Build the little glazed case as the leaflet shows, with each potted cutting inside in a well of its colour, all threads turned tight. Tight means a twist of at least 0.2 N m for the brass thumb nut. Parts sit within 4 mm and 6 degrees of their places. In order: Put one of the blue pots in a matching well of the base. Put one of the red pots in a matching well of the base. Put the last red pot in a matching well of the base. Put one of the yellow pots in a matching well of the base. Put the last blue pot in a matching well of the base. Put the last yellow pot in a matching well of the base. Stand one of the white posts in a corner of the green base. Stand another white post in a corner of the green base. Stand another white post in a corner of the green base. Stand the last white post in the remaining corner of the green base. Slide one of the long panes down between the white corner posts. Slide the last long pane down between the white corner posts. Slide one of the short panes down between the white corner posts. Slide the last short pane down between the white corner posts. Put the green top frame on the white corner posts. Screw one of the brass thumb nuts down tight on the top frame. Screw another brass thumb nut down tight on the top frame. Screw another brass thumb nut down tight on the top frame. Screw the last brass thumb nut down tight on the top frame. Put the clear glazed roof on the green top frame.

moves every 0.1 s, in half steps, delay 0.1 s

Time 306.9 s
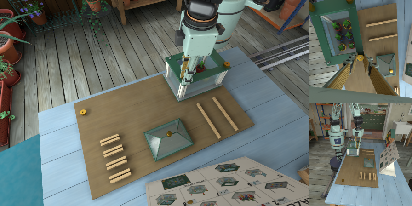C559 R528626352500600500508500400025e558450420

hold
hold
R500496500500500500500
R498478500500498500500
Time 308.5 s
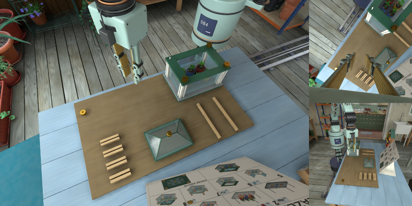C559 R469611342502600501586499450042e529463420

R368508478497440506500
R369514481497440506500
R372522479497440504500
R372534479497442504500
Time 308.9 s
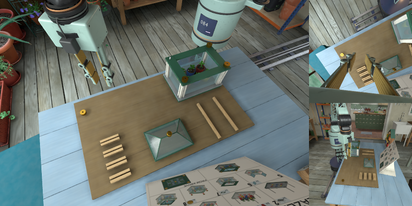C559 R442612337502600501600498491042e513479416

R378548480497444504500
R388568482497450506500
R403588484497456506500
R425604488497466506500
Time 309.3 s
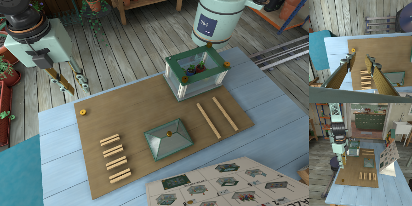C559 R419625334502600501596497528042e497502411

R449610490497476506500
R473600493497488506500
R488582498
R496560499
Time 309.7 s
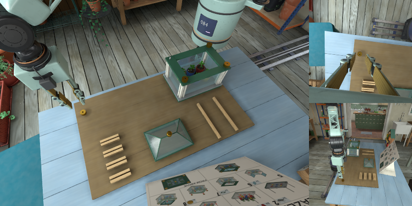C559 R412645332502600501592498538042e491518408

R500544500
R500526500
R500510500
hold
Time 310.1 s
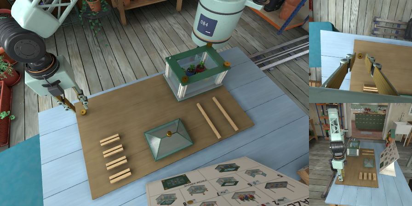C559 R412651332500600500593500538042e490520407

hold
R503518492
R507534485
R504540487
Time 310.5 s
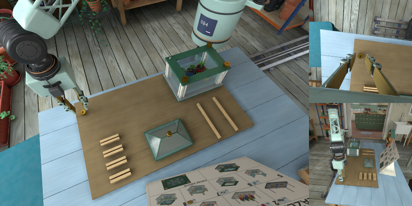C559 R413654331500600500593500538042e490522406

R501532494
R500524500
R502522500
R500512500
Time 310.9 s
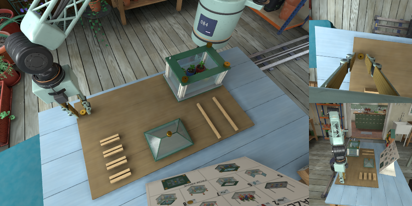C559 R413660330500600500593500538042e490526405

hold
R500500500
R500500500500498500460
R500500500500498500460
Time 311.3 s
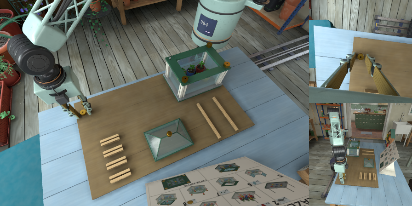C559 R413661330500600500592500538042e489526405

R500500500500500500460
R500500500500500500463
hold
R500500500
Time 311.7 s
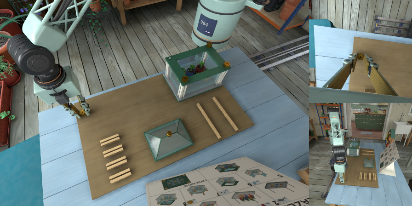C559 R413661330500600500592500539026e489526405

hold
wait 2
R500476500
R502450502
R507412505500498500500
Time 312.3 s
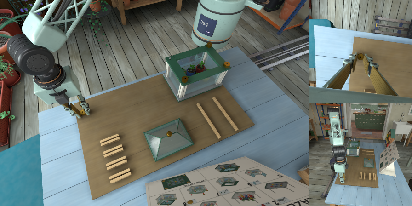C559 R413658330500600500592500539025e490523405

R513394506500494500500
R524378512500488498500
R536378518502484498500
R552384527503476496500
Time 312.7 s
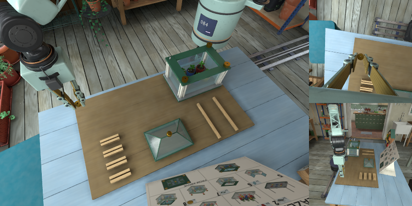C559 R417636332499600499590502544025e497504411

R569394536503468496500
R584412544503460496500
R597428550505454497500
R606446556505450497500
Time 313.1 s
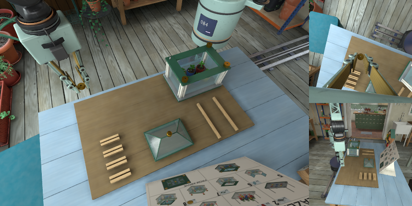C559 R431615340499600498576502565025e510478420

R612462559505446497500
R616476560505444497500
R616486560505444497500
R616494562505444495500
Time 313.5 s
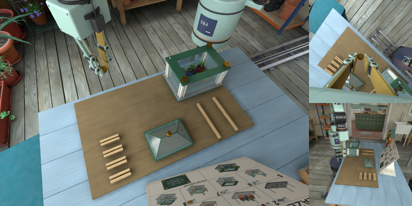C559 R455608352498600498545503589025e526458429

R618498562505444495500
R619498562505444495500
R619500564505444495500
R618502562505444495500
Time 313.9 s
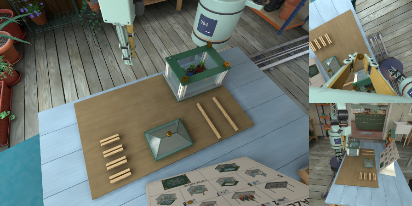C559 R479607365498600498506502600025e540445438

R616504562505444497500
R616508562503444496500
R610514559503448494500
R590524547503456494500
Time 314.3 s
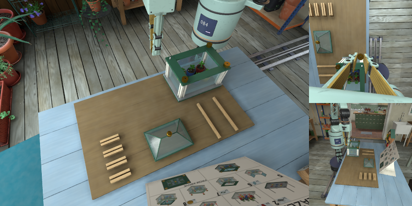C559 R503608378498600498467501594025e553436446

R566530533505468495500
R537536520505482497500
R515538509503492496500
R502538500
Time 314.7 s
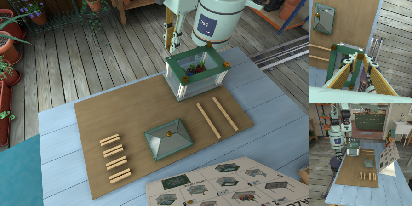C559 R515615385499600500449500586025e554436444

R500532500
R500518500
hold
hold
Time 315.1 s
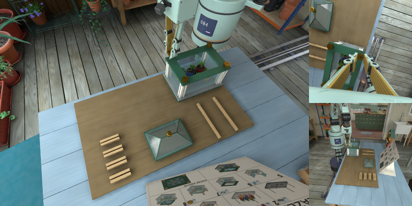C559 R515620385500600500448500586025e552439441

hold
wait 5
R500502502
R500506502
R500510502
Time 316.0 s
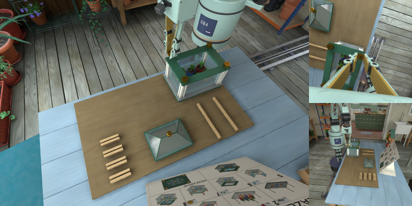C559 R515620385500600500448500586025e552439441

R500512502
R500512502
R500510500
R500510500
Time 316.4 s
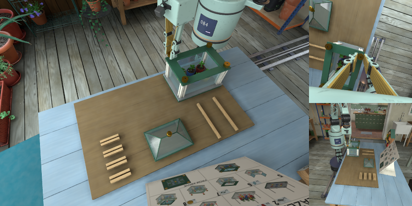C559 R515623385500600500448500586026e551440440

R500500500
hold
hold
hold
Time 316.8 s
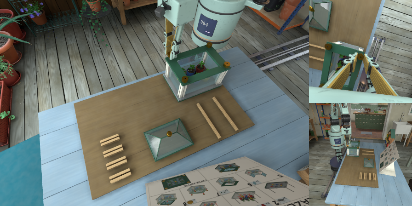C559 R515623385500600500448500586025e551440440

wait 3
R500502498
R500504498
R500506500
R500506500
hold
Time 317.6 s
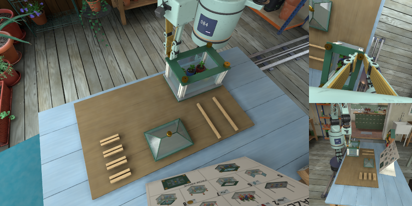C559 R515623385500600500448500586025e551440440

hold
hold
R502506498
R500504498
R498506498
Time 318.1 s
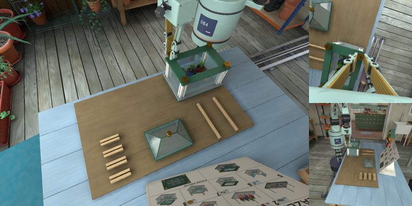C559 R515623385500600500448500586025e551440439

R498506500
hold
R500500502
R500502500
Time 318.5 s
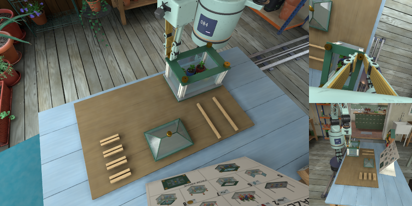C559 R515624385500600500448500586025e551440439

R502504500
R500506500
R500506500
R500506500
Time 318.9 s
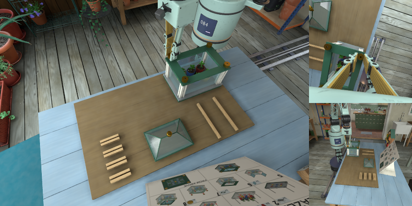C559 R515625385500600500448500586025e550441438

R500506500
R500506500
R500506500
hold
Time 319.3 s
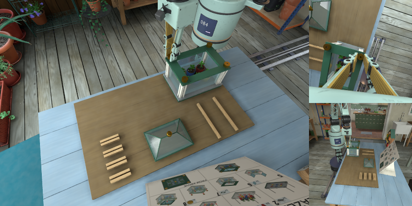C559 R515625385500600500448500586025e550441438

R500508500
hold
R500506500
hold
hold
R500500500
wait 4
R500500500500506500504
R500500498500534500500
R500500498500566500500
R500500498500580500500
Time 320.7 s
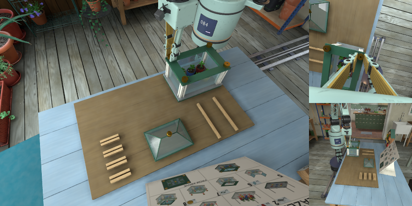C559 R515625385500600500463500593026e550441438

R500500498500584500500
R500500498500584500500
R498500498498584500500
R498500498500584500500
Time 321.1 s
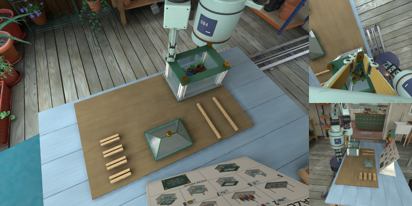C559 R515625384500600500524500597026e550441437

R498500498500582500500
R498500498500584500500
R498500498498584500500
R498500498500584502500
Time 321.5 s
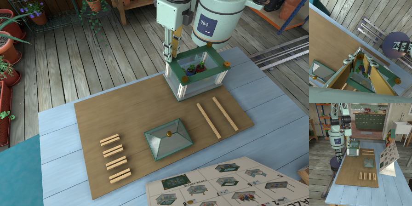C559 R515625384501600500576499565026e550442437

R496500497500584502500
R496500497500584500500
R496500499498584500500
R496500499498584502500
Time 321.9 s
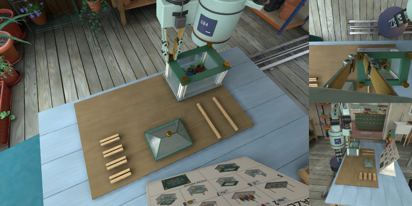C559 R514625384500600500600500509026e550442437

R496500499500584502500
R496500499500584500500
R496500499500584500500
R498500502498584502500
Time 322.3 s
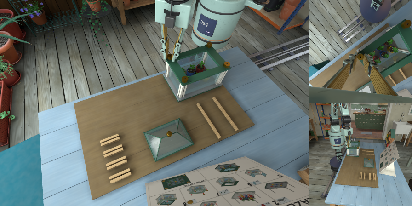C559 R514626384500600501586500450026e549442437

R498500502498584502500
R498500502500584500500
R498500502500584498500
R498500502500584500500
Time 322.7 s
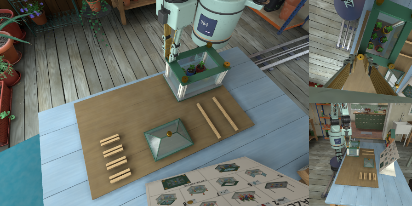C559 R513626384500600500541500409026e549442437

R498498502500584502500
R500498502500584502500
R500498502500584500500
R500498502500584500500
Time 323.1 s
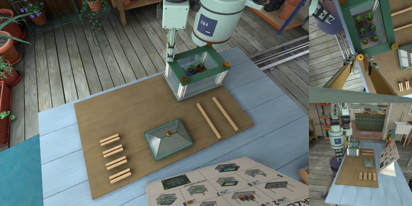C559 R513626385500600500480500402026e549442438

R500498502500584500500
R500498502498584500500
R502498502500584500500
R502498502500584500500
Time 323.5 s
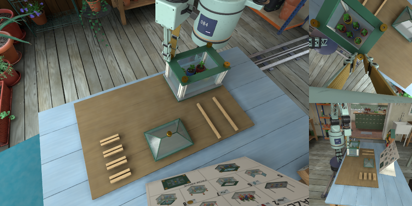C559 R514626385500600500427500432026e549441438

R502498500500584500500
R502498500498584500500
R502498500500584500500
R502498500500584500500
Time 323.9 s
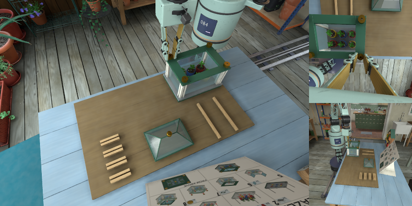C559 R514626385500600499401500487026e549441438

R502498500500584500510
R500498500498544500508
R498498500500476500500
R498498500500430500500
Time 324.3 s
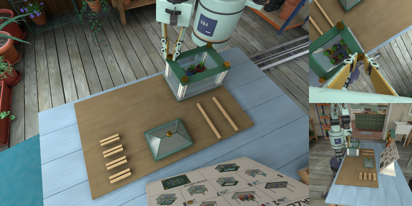C559 R514625385500600500404500528032e550441438

R500502500500416500500
R498502500500416500500
R498500500500416500500
R498500498500416500500
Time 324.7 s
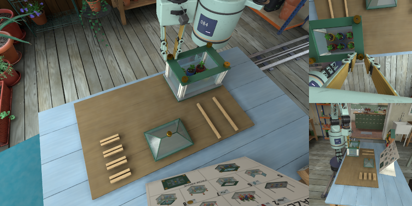C559 R514625385500600500405500468034e549441438

R498500498500416500500
R500500498500418500500
R500500498500418500500
R500500498500416500500
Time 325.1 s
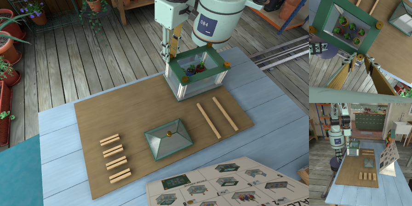C559 R514625385500600500441500419034e549441438

R500500498500416500500
R502500500500416500500
R502500500500418500500
R500500500500418500500
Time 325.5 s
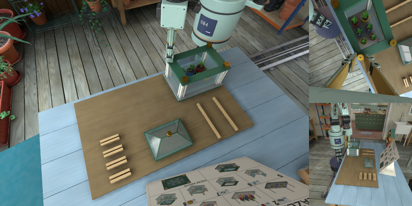C559 R514625385500600500498500400034e549442438

R500500500500416502500
R500500500500418502500
R502500500502418500500
R500500500502418500500
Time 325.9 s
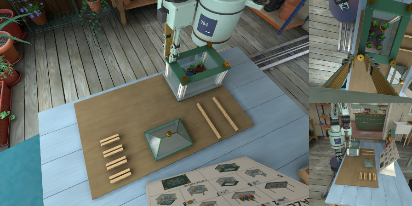C559 R514625385500600500556500417034e550441438

R500500500500416500500
R500500500500416500500
R500500500500418500500
R500500500500418500500
